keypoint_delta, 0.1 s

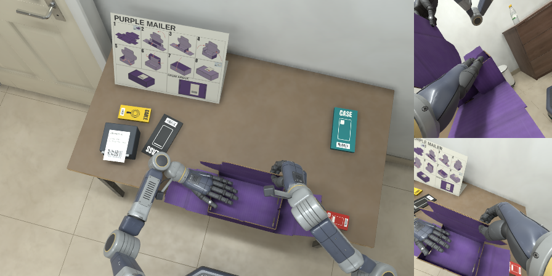R 191 1219 282, -33 94 9, 26 0 97, 0, tips 16 48 121, 23 61 124, 6 62 124, -10 43 56, -22 42 51. L 7 1488 268, 46 84 -28, -81 53 26, 30, tips 56 -103 75, 26 -143 97, 5 -153 102, -18 -145 98, -40 -124 85. Base. Camera 2279, -1 95 32, 100 1 0

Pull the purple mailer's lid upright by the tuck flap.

R500501501500500500500500500t500501499i500500499m500500500r500500500l500500500 L502512496492502500500499498t505504503i500500500m500500500r500501500l500502502 B500500500
